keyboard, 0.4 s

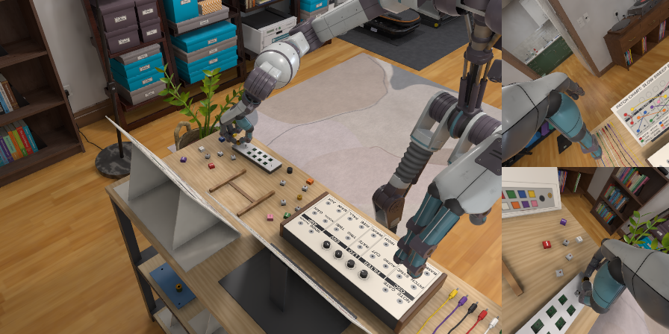R -52 911 1172, 17 98 -10, -89 19 41, 2, tips 24 41 132, 27 72 136, 9 55 79. L 262 452 370, 0 100 0, 86 0 52, 119, tips 22 14 152, 30 -130 154, 6 -130 154. Base. Camera 936, -1 66 75, 100 1 0

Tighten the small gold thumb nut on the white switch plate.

R> d1 e4 x2
